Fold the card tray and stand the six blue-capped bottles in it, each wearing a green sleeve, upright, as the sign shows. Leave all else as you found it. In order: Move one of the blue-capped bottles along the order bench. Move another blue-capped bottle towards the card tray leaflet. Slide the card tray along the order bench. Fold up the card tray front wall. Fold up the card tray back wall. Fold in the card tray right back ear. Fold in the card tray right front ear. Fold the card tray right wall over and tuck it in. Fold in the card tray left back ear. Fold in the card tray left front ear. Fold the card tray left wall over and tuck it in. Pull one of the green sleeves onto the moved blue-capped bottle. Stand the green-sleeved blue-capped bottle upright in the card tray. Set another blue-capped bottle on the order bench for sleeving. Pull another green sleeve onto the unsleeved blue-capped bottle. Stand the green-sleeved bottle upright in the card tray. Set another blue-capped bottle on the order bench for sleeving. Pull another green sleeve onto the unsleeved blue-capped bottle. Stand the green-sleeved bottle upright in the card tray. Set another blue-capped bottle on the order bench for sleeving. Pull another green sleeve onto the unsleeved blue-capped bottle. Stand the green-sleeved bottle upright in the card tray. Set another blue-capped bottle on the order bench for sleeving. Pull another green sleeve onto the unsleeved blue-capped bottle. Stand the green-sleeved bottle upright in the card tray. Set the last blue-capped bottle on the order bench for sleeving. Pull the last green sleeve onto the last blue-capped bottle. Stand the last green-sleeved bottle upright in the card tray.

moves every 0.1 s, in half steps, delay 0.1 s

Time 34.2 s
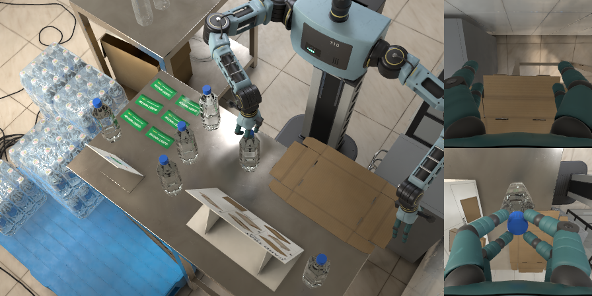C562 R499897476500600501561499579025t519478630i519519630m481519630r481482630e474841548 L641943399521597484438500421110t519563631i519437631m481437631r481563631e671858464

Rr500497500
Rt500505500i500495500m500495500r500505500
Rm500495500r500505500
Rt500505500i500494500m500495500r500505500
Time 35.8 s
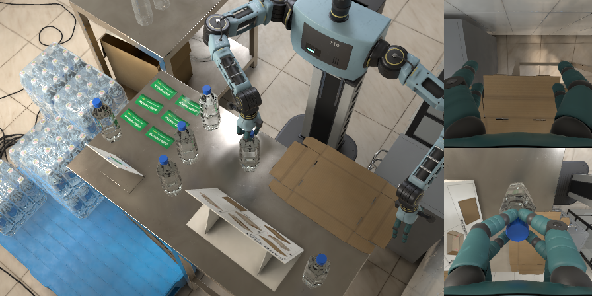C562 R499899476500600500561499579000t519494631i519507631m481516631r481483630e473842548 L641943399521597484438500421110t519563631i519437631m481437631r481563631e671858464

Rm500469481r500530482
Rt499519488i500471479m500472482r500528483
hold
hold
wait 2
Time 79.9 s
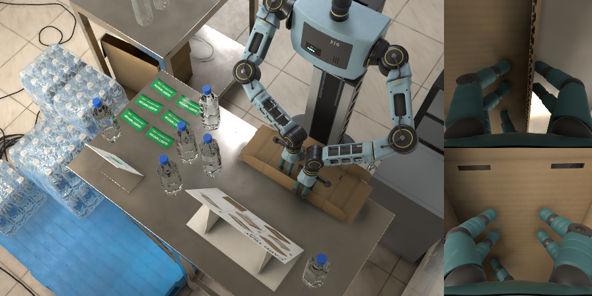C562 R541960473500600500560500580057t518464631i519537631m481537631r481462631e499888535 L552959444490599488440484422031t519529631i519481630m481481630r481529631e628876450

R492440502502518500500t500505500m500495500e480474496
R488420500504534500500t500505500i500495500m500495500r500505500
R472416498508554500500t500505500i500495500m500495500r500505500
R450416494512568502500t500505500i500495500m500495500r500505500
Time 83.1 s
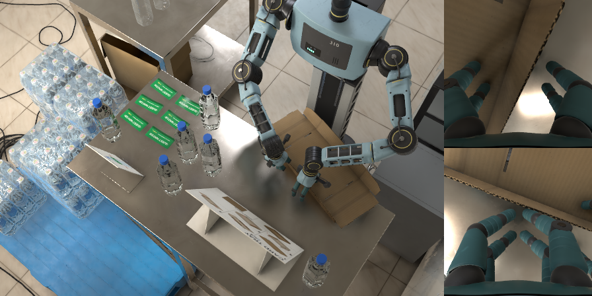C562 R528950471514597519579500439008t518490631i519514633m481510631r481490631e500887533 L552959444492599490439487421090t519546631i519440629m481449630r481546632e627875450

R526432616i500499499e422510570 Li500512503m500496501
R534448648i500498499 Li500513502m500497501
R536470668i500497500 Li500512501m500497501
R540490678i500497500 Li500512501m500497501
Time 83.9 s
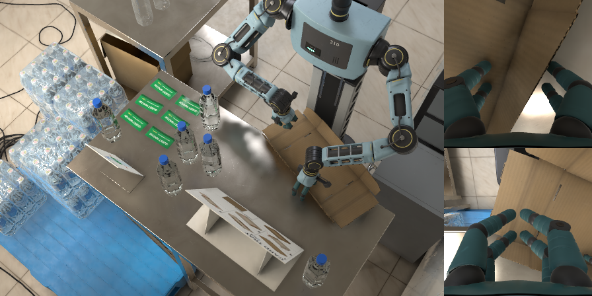C562 R538943517514597518579500439004t518490631i519510632m481510631r481490631e479894564 L552959445492599491439488421072t519546631i519458631m481451631r481546632e627875450

R506574574 Li500498500m500500501
R468554532 Li500495500
R434528494 Lm500501501
R414512454 Lm500502501
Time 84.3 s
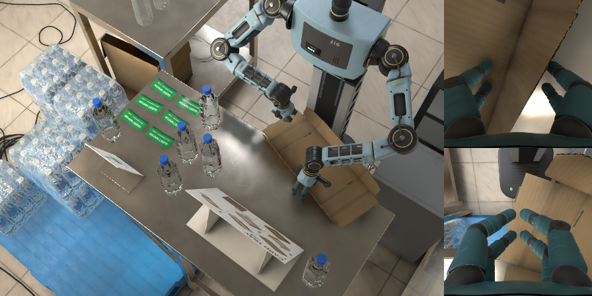C562 R537952526514597519580500439004t518490631i519510632m481510631r481490631e479897571 L552959445492599491439488421074t519546631i519456631m481451631r481546632e627875450

R424504418
R462500380 Li500497500m500503501
R506498362 Lm500503501
R550498366 Lm500504500
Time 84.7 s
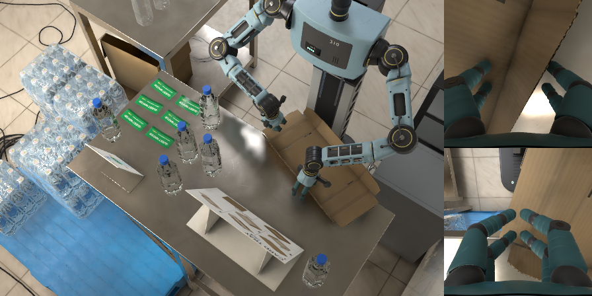C562 R527953513515597520580500439004t518490631i519510632m481510631r481490631e477894568 L552959445492599491439488422074t519546631i519456631m481451631r481546632e627875450

R574498390 Li500497499m500505500
R578498424 Li500496500
R568498452 Li500496500m500506501
R550498474 Lm500507501
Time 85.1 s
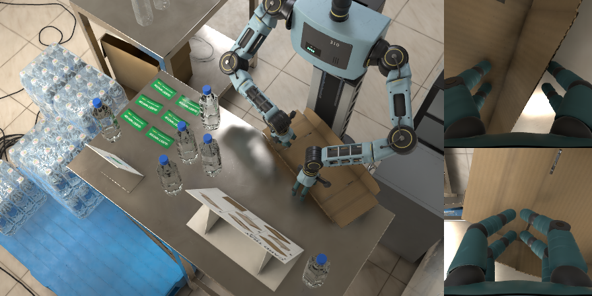C562 R538953496515597520580501439004t518490631i519510632m481510631r481490631e490895549 L552959445492599491439488422074t519546631i519456631m481451630r481546632e627875450

R534498486
R520500494 Li500495500m500508501
R510490500496500498500t500491500i500509500m500509500r500491500
R500468506490500494500t500482500i500518500m500518500r500482500e476490514 Lm500509502
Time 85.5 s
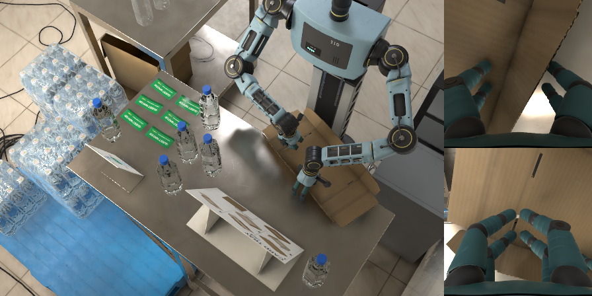C562 R543952494514597520580500439005t518490631i519511632m481510631r481490631e492896547 L552959445492599490439488422074t519546631i519456631m481451630r481546632e627875450

R486446518482502490500 Li500494501
R470432536476504486500 Lm500510502
R450434558470504484500 Li500493501
R430452582466504480500 Li500493500m500511502
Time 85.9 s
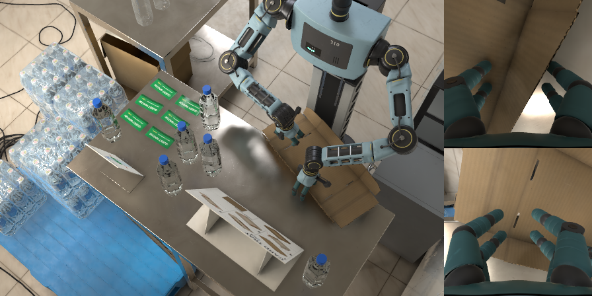C562 R541945497519598510579491439039t518472631i519527632m481527632r481473631e487894551 L552959445492599491439488422074t519546631i519456631m481451631r481546632e627875450

R418476598462504478500 Li500492499m500511501
R412502606462504478500 Lm500512501
R414524606462504478500
R420542598464504480500 Li500493500m500512501
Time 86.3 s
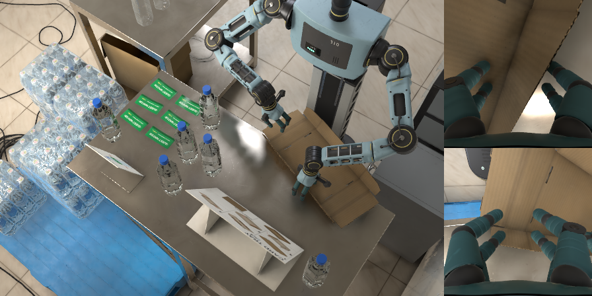C562 R528941510531595490575470441040t518472631i519528632m481528631r481472631e473891577 L552959445492599491439488422077t519546631i519453631m481452631r481546632e627875450

R430556584466504480500 Lm500512501
R446564564470504484500 Li500497500
R460562544476504488500 Lm500512501
R476544526484504494500 Li500498500
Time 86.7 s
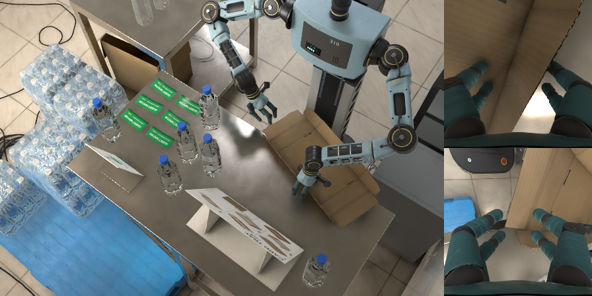C562 R518949522540588473569452447040t518472631i519528632m481528631r481472631e470882604 L552959445493599491439488422079t519546631i519451631m481453631r481546632e627875450

R488524512 Lm500513501
Li500499500
hold
Li500500501
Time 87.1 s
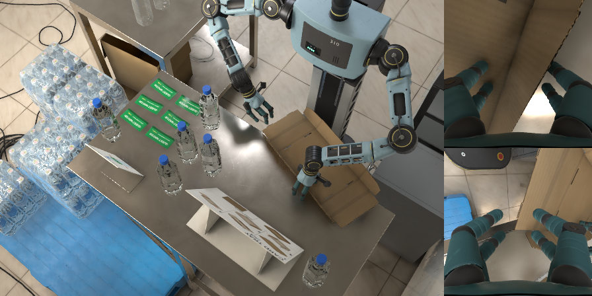C562 R516953525541585468568448448040t518472631i519528632m481528631r481472631e471879610 L552959445493599491439488422078t519546631i519452631m481454631r481546632e627875450

Lm500513501
Li500501500
Li500501500m500513501
R502500496
R504500494500500498500 Li500502501
hold
Li500502501
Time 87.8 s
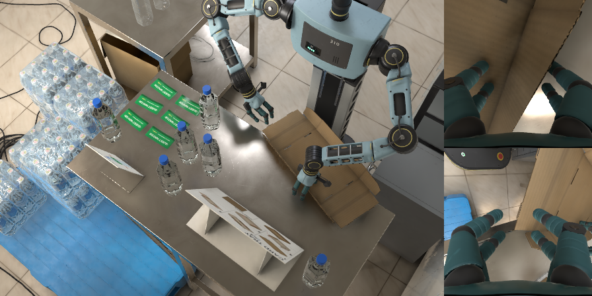C562 R517953524542585468568447448040t518472631i519528632m481528631r481472631e471879609 L553959445493599491439488422078t519546631i519452631m481454631r481546632e627875450

Li500503501
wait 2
R500478498 L498508496
R500452498 L498504498i500504501m500511502
R500432498 L498498500m500511501
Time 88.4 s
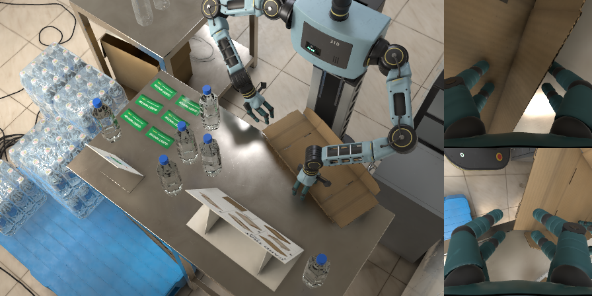C562 R517951524542585468567447448040t518472631i519528632m481528631r481472631e471878610 L552959445493599491439488422078t519546631i519452631m481456631r481546632e627875450

R500426498500496502500t500495500i500505500m500505500r500494500 L500494502496500502500i500504500m500509501
R502434496500486506500t500492500i500508500m500508500r500492500 L500494506498508500500
R506444492498474510500 L502496512502518496500i500501499m500502500
R508454482498460516500 L502498516504526494500i500498500m500494500
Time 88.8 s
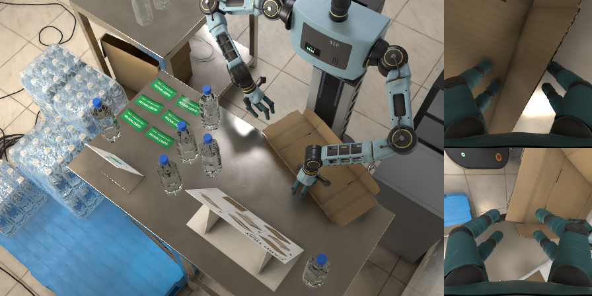C562 R516941523541586469570448451051t518466631i519533632m481533631r481467631e470875611 L552958446492599490438487423074t519546631i519456631m481464632r481546632e628875450

R512460470498450520500 L502500516508530492500i500498500m500491499
R514464456498442522500 L500502516508532492500m500491499
R516468446498436524500 L500502516510532492500
R518472440496432528500e494534382 L500502516508532490500
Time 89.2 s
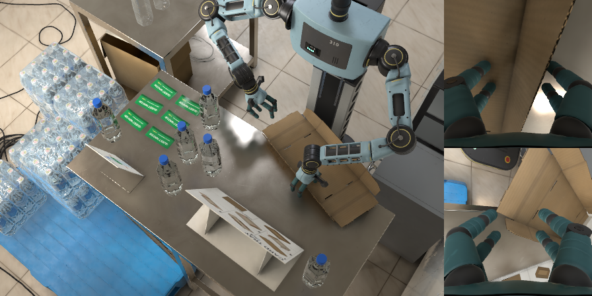C562 R518935518539590480587457475056t518464631i519536632m481536631r481465631e468880599 L552958448496600495424493435075t519546631i519455631m481455632r481546632e626875450

R520474434496428530500 L502502516508530490500t500496500i500504500m500504500r500496500
R522476432496424532500 L502502512506522494500m500504500
R524478430496422532500 L502502510504514496500t500496500i500504500m500504500
R524480428496422532500 Lt500496500i500504500m500504500r500496500
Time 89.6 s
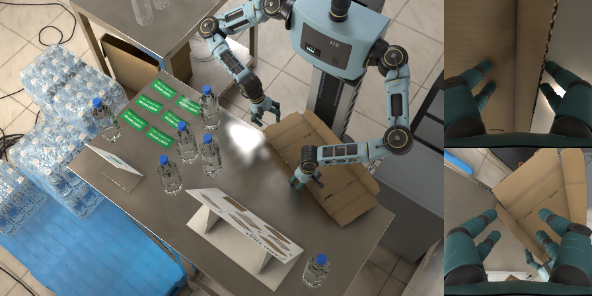C562 R520932509531594491595469508056t518464631i519536632m481536631r481465631e468883585 L552959450499600499417499445069t519543631i519457631m481458631r481543632e624875450

R524482430496424532500 Lt500496500i500504500m500504500r500496500
R524486432494426532500 Lt500496500i500505500m500504500r500496500
R522488434494428530500 Lt500496500i500505500m500504500r500496500
R522490438496434528500 Lt500495500i500505500m500505500r500495500
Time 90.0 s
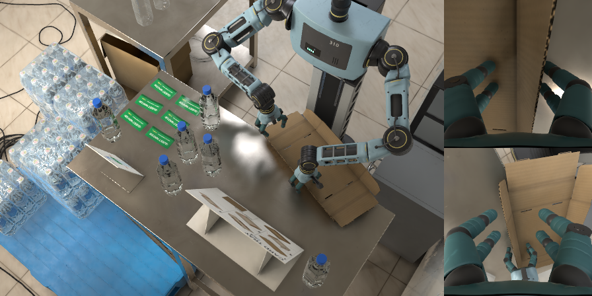C562 R524929497516599499585487551056t518464631i519536632m481536631r481465631e473882560 L552959450500600499416500446059t519538631i519463631m481462631r481538632e623875450

R518494444496440526500 Lt500495500i500505500m500505500
R518498452496446522500 Lt500495500i500505500m500505500r500495500
R514502460496454518500 Lt500495500i500505500m500505500r500495500
R510502474496468514500 Lt500495500i500505500m500505500r500495500
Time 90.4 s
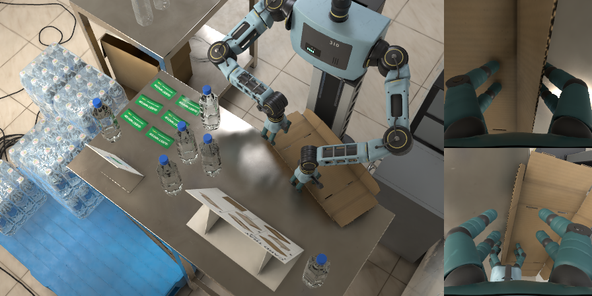C562 R526929488503600501567497575056t518464631i519536632m481536631r481465631e478879548 L552959450500600499416500446047t519532631i519468631m481468631r481533632e623875450

R504502488498482508500 Lt500494500i500505500m500506500r500495500
R502500496 L500498502t500494500i500506500m500506500r500494500
Lt500494500i500506500m500506500r500494500
Lt500494500i500506500m500506500r500494500
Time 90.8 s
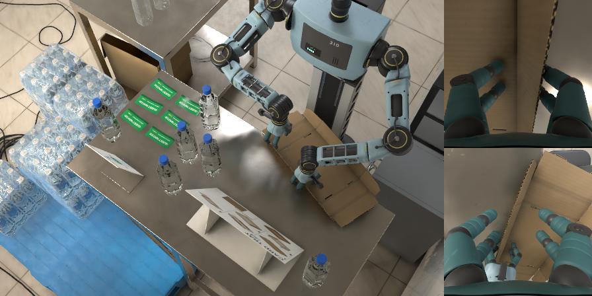C562 R527929486500600500561500580056t518464631i519536632m481536631r481465631e480879546 L552959450500600499416500446036t519525631i519473631m481473632r481528632e623875450

Lt500494500i500506500m500506500r500494500
Lt500494500i500506500m500506500r500493500
Lt500494500i500506500m500506500r500494500
Lt500494500i500506500m500506500r500494500
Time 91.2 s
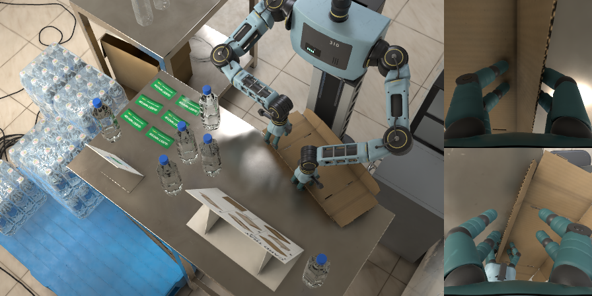C562 R527929486500600500561500580056t518464631i519536632m481536631r481465631e480879546 L552959450500600499416500446022t519518631i519480631m481480632r481521632e623875450

Lt500494500i500506500m500506500r500494500
Lt500494500i500506500m500506500r500494500
Lt500494500i500506500m500506500r500494500
Li500506500m500506500r500494500
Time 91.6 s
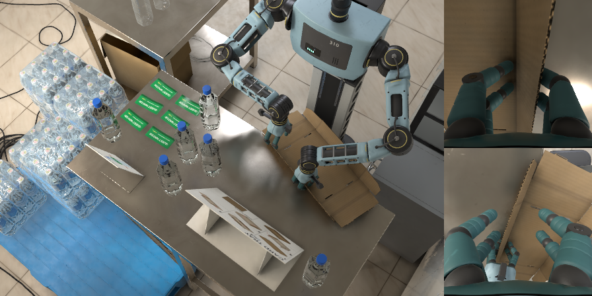C562 R527929486500600500561500580056t518464631i519536632m481536631r481465631e480879546 L552959450500600499416500446008t519511632i519487631m481487632r481514632e623875450

Lt500500499i500506499m500506499r500494499
Li500506499m500506499r500493499
Lt500493497i500509496m500508496r500491496
Lt500480490i500525485m500524485r500474485
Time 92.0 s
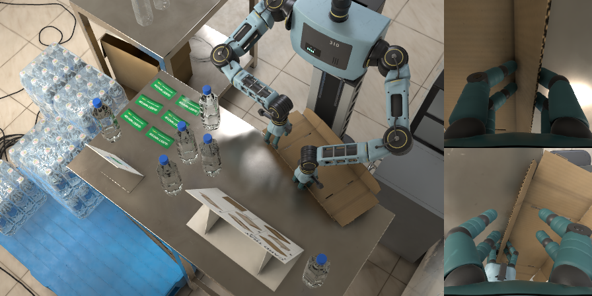C562 R527929486500600500561500580056t518464631i519536632m481536631r481465631e480879546 L552959450500600499416500446001t519509631i519492631m481492631r481509632e623875450

Lt500471482i500537471m500537471r500461470
Lt500469479i500540465m500540465r500459464
hold
Lt500471480
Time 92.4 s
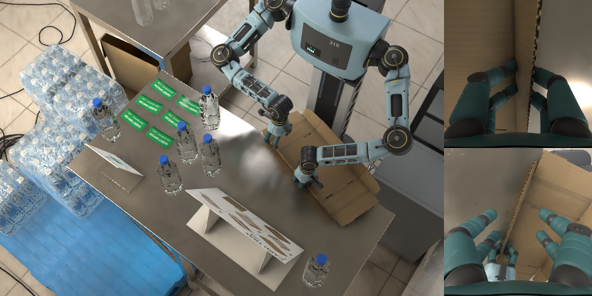C562 R527929486500600500561500580056t518464631i519536632m481536631r481465631e480879546 L552959450500600499416500446000t519506630i519494630m481494630r481507630e623875450

Lm500539466
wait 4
R500498506 L502500504
hold
hold
hold
R500500504
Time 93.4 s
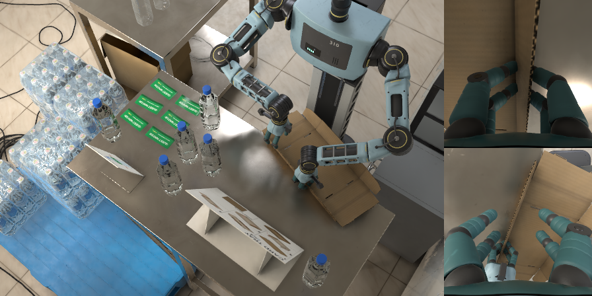C562 R527929487500600500561500580056t518464631i519536632m481536631r481465631e479879546 L552959451500600499416500446000t519506630i519494630m481494630r481507630e623875450

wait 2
R510506494 L496500494500494500500
R520514486 L492500488500488500500
R528520478 L488500480500482502500
R532524474 L486498478500480502500
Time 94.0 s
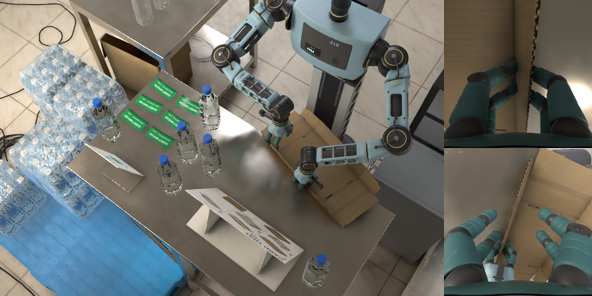C562 R528930486500600500561500580056t518464631i519536632m481536631r481465631e480879545 L552959450500600500417500444000t519506630i519494630m481494630r481506630e623875450

R532524472 L486498476498480502500
R534524472 L484498478498480500500
R534524474 L484498478498480500500
R534524474 L484498478498480500500
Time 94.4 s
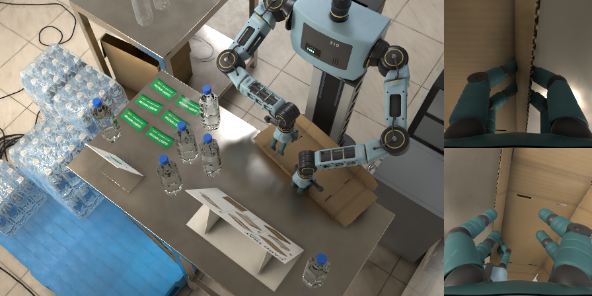C562 R534934481500600501561500580056t518464631i519536632m481536631r481465631e485881541 L550959446500600500424500435000t519506630i519494630m481494630r481506630e621876450

R534526474 L486498476498480500500
R532524476 L486500476498480500500
R524516484 L486500476498478500500
R514508492 L486498478498480500500
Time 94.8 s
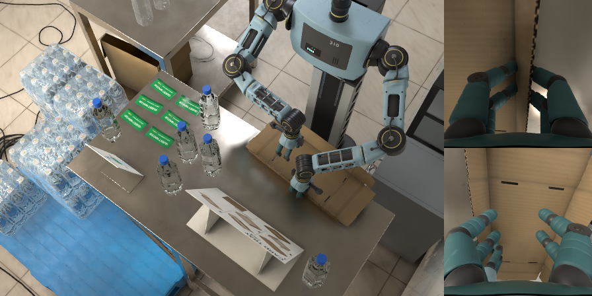C562 R539938477500600501561500580056t518464631i519536632m481536631r481465631e491882537 L547959442500600500431500427000t519506630i519494630m481494630r481506630e619876450

L488498486498484500500
R500506502
R498534502
R500566502
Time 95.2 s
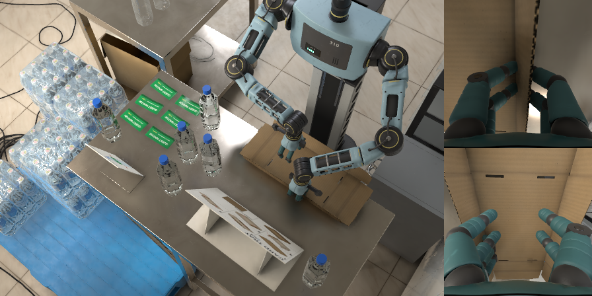C562 R540939476500600500561500580056t518464631i519536632m481536631r481465631e492882536 L546959439500600500437500422000t519506630i519494630m481494630r481506630e616876451

R500592502
R500600504
R500582504 L500498502500500500500
R500558504
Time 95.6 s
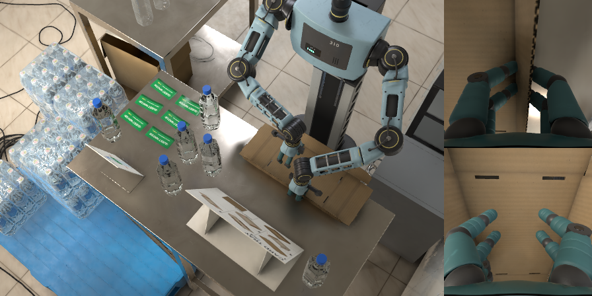C562 R540953476500600501561500580056t518464631i519536632m481536631r481465631e495887537 L546959439500600500437500422000t519506630i519494630m481494630r481506630e616876451

R500538504
R500526502
R500520502 L500500502498500500500
R500518502
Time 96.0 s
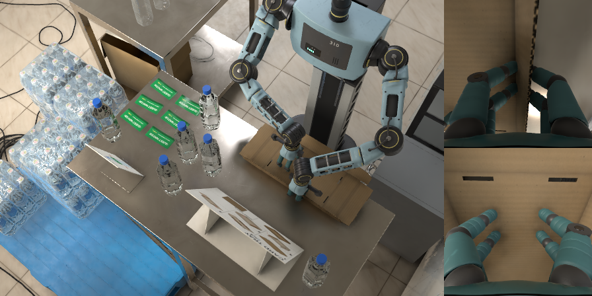C562 R540959476500600500561500580056t518464631i519536632m481536631r481465631e497890537 L546959439500600500437500422000t519506630i519494630m481494630r481506630e617876451

R500518504r500499500 L500498502
R500520504
hold
hold
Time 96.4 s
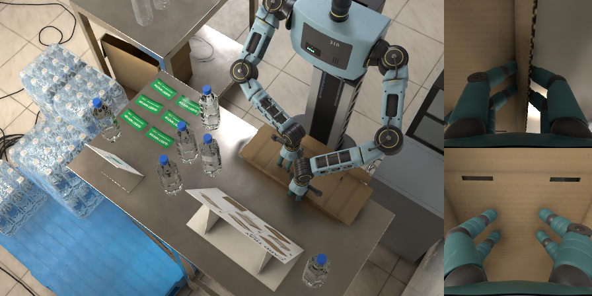C562 R540960476500600500560501580056t518464631i519536631m481536631r481465631e497890537 L546960439500600500437500422000t519506630i519494630m481494630r481506630e616877451

Rr500498500
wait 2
Lt500485492i500523486m500523486r500476485
Lt500499500i500499500m500501500r500501500
Rt501500500 Lt500502500i500498500m500498500r500502500
Rr500497501 Lt500504500i500496500m500496500r500504500
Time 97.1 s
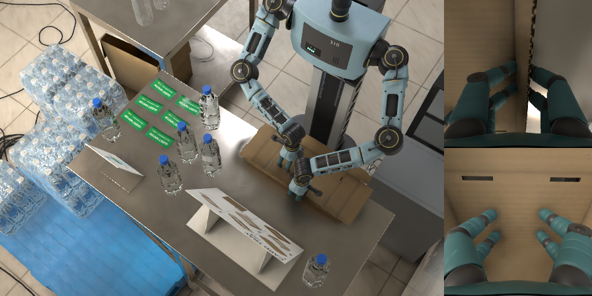C562 R540960475500600500560500580056t518464631i519536631m481536631r481465631e497890537 L546960439500600500437499422000t519508631i519492631m481493631r481508631e616877451

R498518504 Lt500510500i500490500m500490500r500510500
Lt500525499i500478500m500477500r500524499
Rt500500501 Lt500534499i500469500m500468500r500534499
Ri500501500 Lt500527500i500472500m500471500r500528500
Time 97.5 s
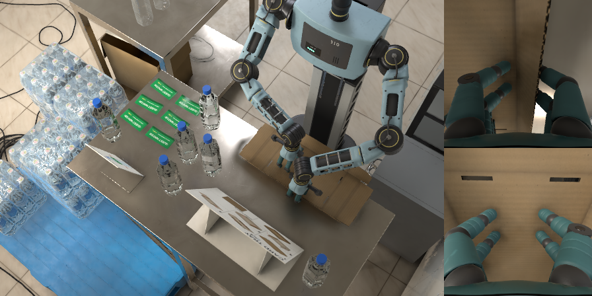C562 R540960476500600500560500580056t519464631i519536631m481535631r481464631e498890537 L546959439500600499437499422043t519532631i519473631m481473631r481530631e616876451

Lt500514500
Lr500507500
Rm500501501 Li500496500
hold
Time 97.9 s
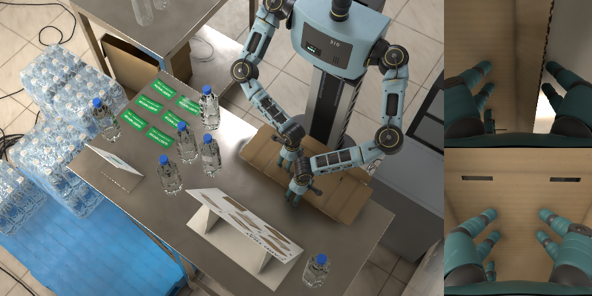C562 R540960476500600500560500580056t519464631i519536631m481536631r481464631e497890537 L546959439500600499437499422074t519546631i519455631m481455631r481546631e616876451

hold
Ri500501501
Rm500501501
Rt499500500
Rm500502501r500497501 L500496502
L502492502
L502486502
L504484502
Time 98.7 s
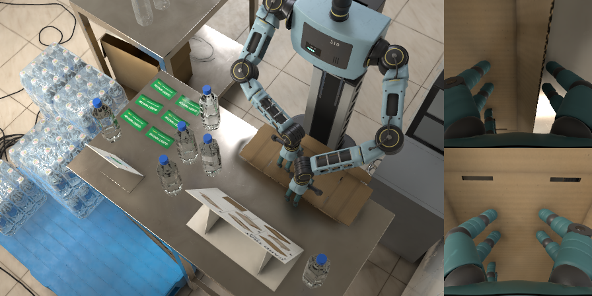C562 R540960476500600500560500580056t518464631i519536631m481536631r481465631e497890537 L546958439500600499437499422075t519546631i519454631m481454631r481546631e617876451

L504482504
L504482504
Rr500496501 L504484504
L504490504498500500500
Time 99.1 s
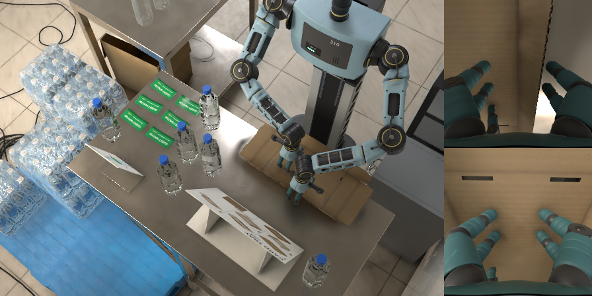C562 R540960476500600500560500580056t518464631i519536631m481536631r481464631e497890537 L547956440500600499437499422075t519546631i519454631m481454631r481546631e618875450

Rr500496500 L504496506498500502500
L504498506
L502500508498500502500
L502500508496500502500
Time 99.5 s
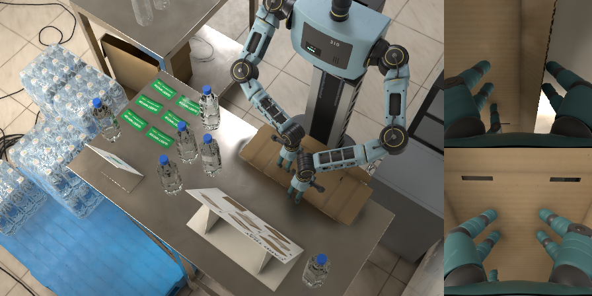C562 R540960476500600500560500580056t518464631i519536631m481536631r481464631e497890537 L547955440499600498437498422075t519546631i519454631m481454631r481546631e619875450

Rt500500501 L502502508496500504500
L504502508496500504500
Rr500496501 L504502506
Rt501500500i500501501r500497500 L504500506496498502500
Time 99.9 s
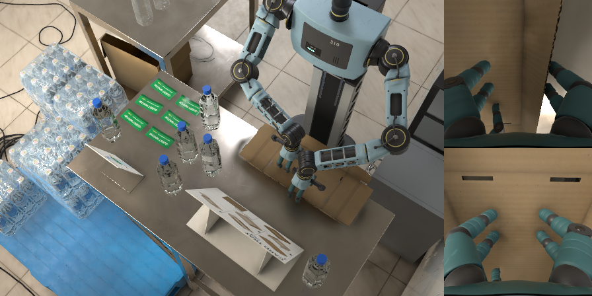C562 R540960475500600500560500580056t518464631i519536631m481536631r481462631e497890537 L548955442497600496438495422075t519546631i519454631m481454631r481546631e621874450

Rr500498500 L502500508496498502500
L502500508496498502500
Rr500499500 L504502508496500502500
L504502508496500502500
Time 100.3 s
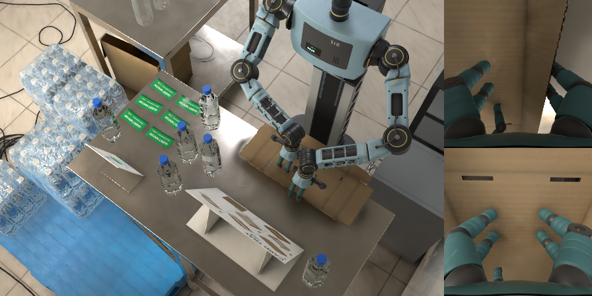C562 R540960475500600500560500580056t519464631i519536631m481536631r481462631e498890537 L548955443496600494438492422075t519546631i519454631m481454631r481546631e623874450

Rr500500501 L504502508496500504500
L504502508
Rr500501500 Lr500499500
L502500506
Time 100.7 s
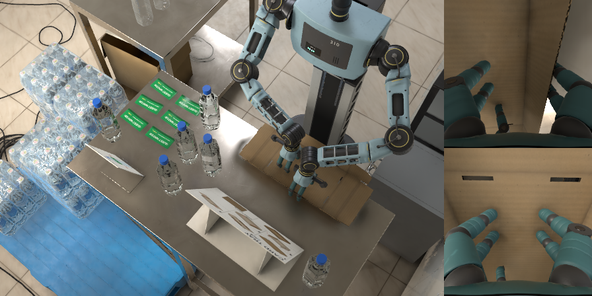C562 R540960475500600500560500580056t519464631i519536631m481536631r481462631e498890537 L549955443494599492438490422076t519546631i519454631m481454631r481547631e624874450

Lt500499501
Rr500502500
Lr500498500
Rt500499500
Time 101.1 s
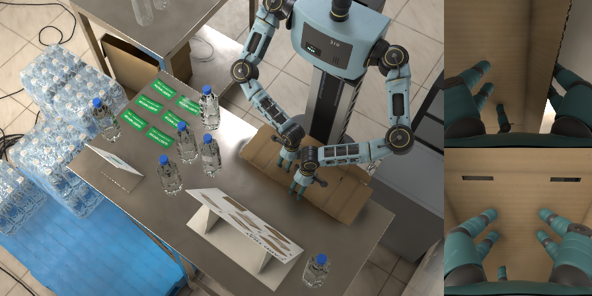C562 R540960475500600500560500580056t519464631i519536631m481536631r481462631e498890537 L549955444494599492438490422076t519546631i519454631m481454631r481547631e624874450

Rr500503500
Rm500502500
hold
Rt499499501 L502504504498500502500
Rr500504501 L506508510
L512514514496500504500t500499499e512500500
